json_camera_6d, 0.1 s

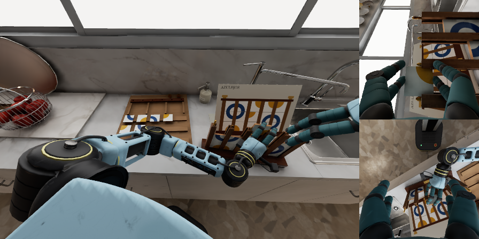R 306 60 246, 0 66 75, -85 -39 34, 112, tips 19 -66 131, 19 66 131, -19 66 131, -19 -66 131. L 331 54 476, 73 -52 44, 1 65 76, 53, tips 18 35 131, 19 -35 131, -19 -35 131, -19 35 131. Base. Head 32 49. Camera 1531, 0 -66 -75
{"right": {"position": [0.306, 0.060, 0.246], "rotation": [-0.522, 0.641, -0.563, -0.853, -0.392, 0.345], "gripper": 0.112, "thumb": [0.019, -0.066, 0.131], "index": [0.019, 0.066, 0.131], "middle": [-0.019, 0.066, 0.131], "ring": [-0.019, -0.066, 0.131]}, "left": {"position": [0.331, 0.054, 0.476], "rotation": [0.682, 0.549, -0.484, 0.012, 0.653, 0.757], "gripper": 0.053, "thumb": [0.018, 0.035, 0.131], "index": [0.019, -0.035, 0.131], "middle": [-0.019, -0.035, 0.131], "ring": [-0.019, 0.035, 0.131]}, "base": [0.000, 0.000, 0.000], "head": [0.550, 0.849]}

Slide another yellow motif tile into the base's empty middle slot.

{"right": {"position": [0.306, 0.060, 0.246], "rotation": [-0.522, 0.640, -0.563, -0.853, -0.392, 0.345], "gripper": 0.112, "thumb": [0.019, -0.066, 0.131], "index": [0.019, 0.066, 0.131], "middle": [-0.019, 0.066, 0.131], "ring": [-0.019, -0.066, 0.131]}, "left": {"position": [0.330, 0.059, 0.481], "rotation": [0.681, 0.549, -0.484, 0.012, 0.653, 0.758], "gripper": 0.096, "thumb": [0.018, 0.057, 0.131], "index": [0.019, -0.057, 0.131], "middle": [-0.019, -0.032, 0.134], "ring": [-0.019, 0.032, 0.134]}, "base": [0.000, 0.000, 0.000], "head": [0.550, 0.849]}
